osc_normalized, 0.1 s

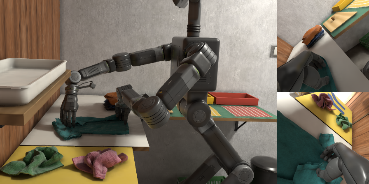R 573 29 829, 0 -14 -99, 2 99 -14, 32, tips 15 23 124, 21 71 125, 4 70 126, -13 71 122, -28 73 109. L 313 -46 826, 0 -16 -99, -1 99 -16, 30, tips 15 -24 124, 21 -69 126, 4 -69 126, -12 -70 121, -27 -72 109. Base. Camera 391 1409 1283, -9 -97 -20, -100 8 5

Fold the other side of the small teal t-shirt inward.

[-0.007, 0.014, 0.012, 0.019, -0.004, -0.035, 0.33, 0.000, 0.000, 0.000, 0.000, 0.000, 0.000, 0.000, 0.000, 0.000, 0.000, 0.000, 0.000, 0.000, 0.000, 0.000, 0.001, 0.022, 0.008, 0.017, -0.005, 0.008, 0.37, 0.000, 0.000, 0.000, 0.000, 0.000, 0.000, 0.000, 0.000, 0.000, 0.000, 0.000, 0.000, 0.000, 0.000, 0.000, 0.000, 0.000, 0.000]
